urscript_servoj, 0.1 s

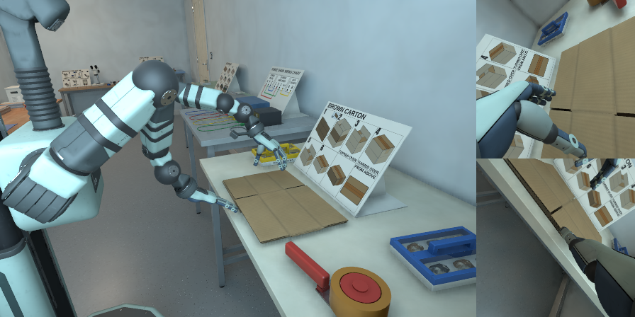R joints 131 1 48 133 55 24 33, 411 -68 795, 0 -2 -100, 100 -1 0, 24, tips 47 87 63, 22 119 84, 3 129 86, -15 121 82. L joints 117 4 39 58 16 -32 -52, 659 23 885, -1 0 -100, -70 71 0, 81, tips 13 10 103, 18 -89 104, 3 -90 105, -11 -90 102. Torso joints 606. Base. Camera 277 -795 1282, 29 88 -38, 94 -33 -5
servoj([2.2798, 0.0169, 0.8303, 2.3137, 0.9602, 0.4102, 0.5683]) # right
rq_move(179) # right
set_thumb([0.047, 0.087, 0.063]) # right
set_index([0.022, 0.119, 0.084]) # right
set_middle([0.003, 0.129, 0.086]) # right
set_ring([-0.015, 0.121, 0.082]) # right
servoj([2.0387, 0.0781, 0.6800, 1.0181, 0.2748, -0.5573, -0.9014]) # left
rq_move(0) # left
set_thumb([0.013, 0.010, 0.103]) # left
set_index([0.018, -0.089, 0.104]) # left
set_middle([0.003, -0.090, 0.105]) # left
set_ring([-0.011, -0.090, 0.102]) # left
set_torso([0.606])
set_base([0.000, 0.000, 0.0000])

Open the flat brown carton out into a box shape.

servoj([2.2695, 0.0071, 0.8253, 2.3050, 0.9625, 0.4130, 0.5791]) # right
rq_move(177) # right
set_index([0.023, 0.121, 0.080]) # right
set_ring([-0.015, 0.121, 0.083]) # right
servoj([1.9827, 0.0305, 0.6804, 0.9779, 0.2624, -0.5304, -0.8917]) # left
set_base([0.000, 0.000, -0.0001])
